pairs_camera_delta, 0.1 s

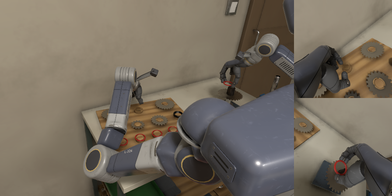R 376 -72 998, -5 86 51, -46 -48 75, 39, tips 16 19 124, 24 73 125, 6 73 125, -10 43 57, -22 41 51. L -28 8 970, 25 75 62, 18 59 -79, 11, tips 18 -28 107, 18 -65 108, 6 -43 74, -10 -40 66, -21 -39 60. Base. Camera 1405, 4 -86 -51

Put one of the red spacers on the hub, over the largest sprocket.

R: position x=+26 y=-5 z=+20 rotation rx=+0.1 ry=+0.1 rz=-0.1 grip=-15 thumb thumb_x=+1 thumb_y=+13 thumb_z=-2 index index_x=-1 index_y=-7 index_z=-1 middle middle_x=+0 middle_y=-5 middle_z=-1 ring ring_x=+0 ring_y=+0 ring_z=+0 little little_x=+1 little_y=+0 little_z=+1 | L: position x=+0 y=+0 z=+0 grip=+1 thumb thumb_x=+0 thumb_y=+0 thumb_z=+0 index index_x=+0 index_y=+0 index_z=+0 middle middle_x=+0 middle_y=+0 middle_z=+0 ring ring_x=+0 ring_y=+0 ring_z=+0 little little_x=+0 little_y=+0 little_z=+0
